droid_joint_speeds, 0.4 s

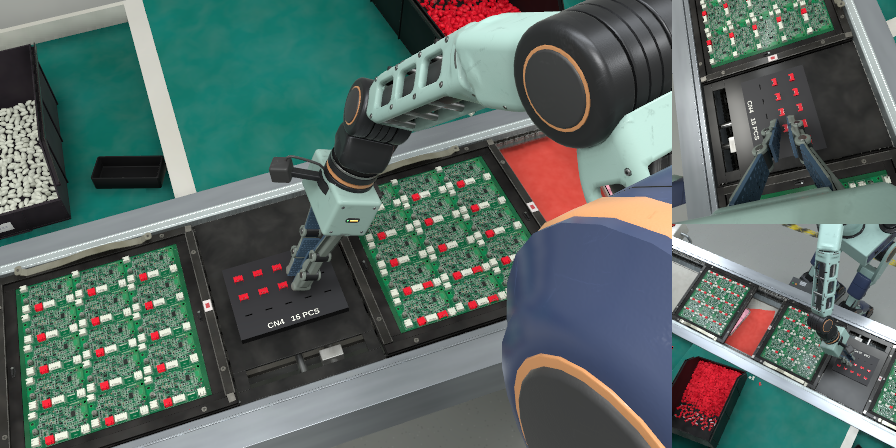R joints -29 42 3 96 34 41 79, 441 388 66, -13 40 -91, 96 30 0, 14. Torso joints 276. Base. Camera -141 300 898, 62 4 -78, -1 -100 -6

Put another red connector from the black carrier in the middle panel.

[0.00, 0.00, 0.00, 0.00, 0.00, 0.00, 0.00, 0.96, 0.000, 0.000, 0.000, 0.000]
